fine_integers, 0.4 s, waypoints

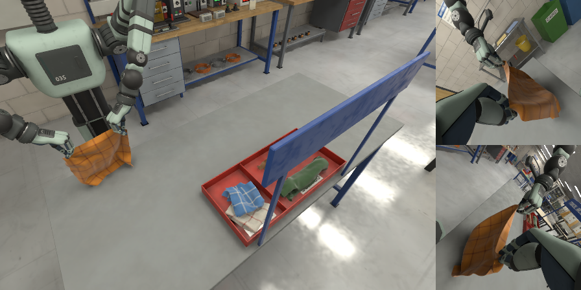R 400 -115 214, 0 -1 -100, 22 98 -1, 0, tips 11 35 104, 18 43 106, 2 40 105, -11 38 102. L 400 71 214, 0 -1 -100, -27 96 -1, 0, tips 11 -37 104, 18 -39 104, 3 -37 105, -11 -38 102. Base. Camera 1115 25 770, -58 39 -72, 57 82 -1
40040,-11531,21405,-3482,-31198,114,0,1102,3489,10435,1784,4273,10570,164,4036,10548,-1066,3799,10205,39977,7055,21357,-4324,31098,-116,0,1072,-3723,10374,1829,-3916,10446,255,-3690,10467,-1066,-3812,10248,0,0,0

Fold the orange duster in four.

42265,-11689,19783,-3717,-31140,121,0,1593,6271,8982,1599,2463,9667,420,3232,10092,-1066,3832,10204,42207,6950,19795,-4535,31037,-71,0,1610,-6245,8997,1566,-2361,9569,469,-3031,10067,-1063,-3887,10244,17,15,3
